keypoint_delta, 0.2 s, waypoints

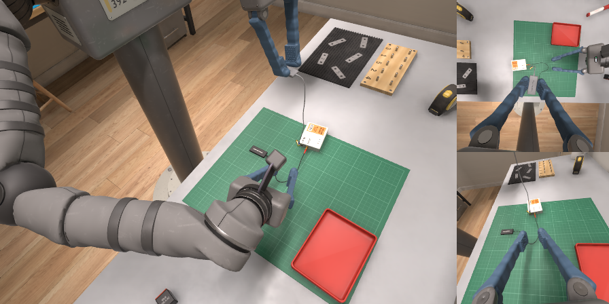R 55 520 311, 41 57 71, 87 0 -50, 24. L 70 338 437, 22 95 -21, -69 0 -72, 18. Camera 594, -10 81 58, 99 12 0

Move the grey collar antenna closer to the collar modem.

R500500500 L521500514491500505474500470
